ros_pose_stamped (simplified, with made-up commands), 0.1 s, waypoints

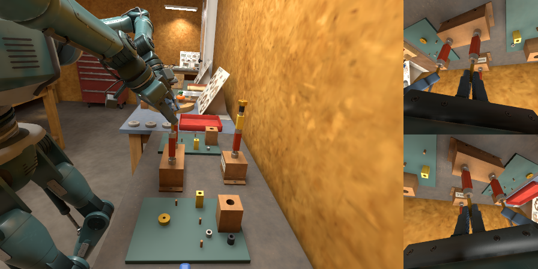R 469 -60 1015, 51 33 -80, -55 84 -1, 8. L 470 42 1014, 51 -34 -79, 56 83 0, 8. Base. Camera 507 -587 1203, 8 91 -40, 100 -6 7
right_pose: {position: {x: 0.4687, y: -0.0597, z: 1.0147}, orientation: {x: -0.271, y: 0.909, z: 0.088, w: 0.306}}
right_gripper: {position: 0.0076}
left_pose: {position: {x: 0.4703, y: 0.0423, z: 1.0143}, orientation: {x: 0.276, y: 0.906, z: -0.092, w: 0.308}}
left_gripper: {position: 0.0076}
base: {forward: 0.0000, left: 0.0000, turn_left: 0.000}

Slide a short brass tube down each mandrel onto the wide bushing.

right_pose: {position: {x: 0.4684, y: -0.0596, z: 1.0058}, orientation: {x: -0.269, y: 0.908, z: 0.092, w: 0.308}}
right_gripper: {position: 0.0057}
left_pose: {position: {x: 0.4699, y: 0.0425, z: 1.0045}, orientation: {x: 0.276, y: 0.907, z: -0.093, w: 0.305}}
left_gripper: {position: 0.0058}
base: {forward: 0.0002, left: 0.0002, turn_left: -0.001}
